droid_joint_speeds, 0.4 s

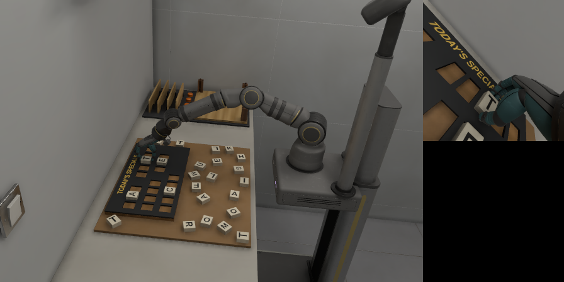R joints 13 64 26 55 -38 29 18, 703 14 42, 0 0 -100, 100 2 0, 34, tips 13 14 105, 18 61 105, 3 61 105. Torso joints 573. Base. Camera 394 1312 939, 3 -86 -52, -100 -7 6

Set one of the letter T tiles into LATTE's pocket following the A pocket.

[0.00, -0.01, 0.00, 0.00, 0.00, 0.01, 0.00, 0.52, -0.005, -0.057, 0.012, 0.002, 0.035, 0.007, 0.000, 0.025, 0.004, 0.000, 0.000, 0.000, 0.000]
